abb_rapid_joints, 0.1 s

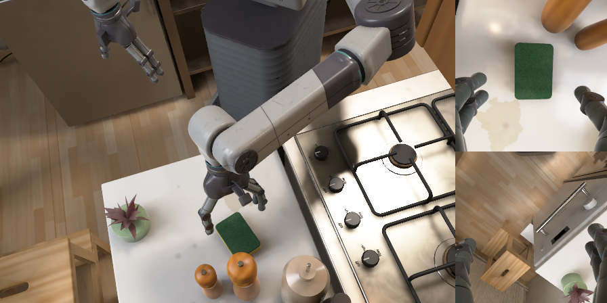R joints 129 29 -89 104 114 -97 -14, 562 -60 205, 0 0 -100, 0 100 0, 126, tips 0 -75 146, 12 74 147, -12 74 147. L joints -54 142 65 66 -86 80 -4, 746 305 91, 22 19 -96, 85 -51 9, 103, tips 0 61 146, 12 -60 147, -12 -60 147. Torso joints 152. Camera 1008 533 951, -39 -32 -86, -48 87 -10
T_ROB_R: MoveAbsJ [129.0,29.0,-89.0,103.6,113.8,-97.2,-13.8], vmax, fine, tool0;
T_ROB_R: g_MoveTo 126.1;
T_ROB_R: Set_thumb [0.0,-74.9,145.6];
T_ROB_R: Set_index [11.5,73.6,146.7];
T_ROB_R: Set_middle [-11.5,73.6,146.7];
T_ROB_L: MoveAbsJ [-53.8,142.3,65.0,66.4,-85.8,79.8,-3.9], vmax, fine, tool0;
T_ROB_L: g_MoveTo 103.4;
T_ROB_L: Set_thumb [0.0,60.9,145.8];
T_ROB_L: Set_index [11.5,-59.6,147.0];
T_ROB_L: Set_middle [-11.5,-59.6,147.1];
Set_torso [152.4];

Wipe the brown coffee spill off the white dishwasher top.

T_ROB_R: MoveAbsJ [129.0,29.0,-89.0,103.5,113.8,-97.3,-13.8], vmax, fine, tool0;
T_ROB_L: MoveAbsJ [-49.7,142.6,65.6,67.1,-84.1,84.0,-3.8], vmax, fine, tool0;
T_ROB_L: g_MoveTo 103.9;
T_ROB_L: Set_thumb [0.0,60.8,146.0];
T_ROB_L: Set_index [11.5,-60.0,146.9];
T_ROB_L: Set_middle [-11.5,-59.8,147.1];
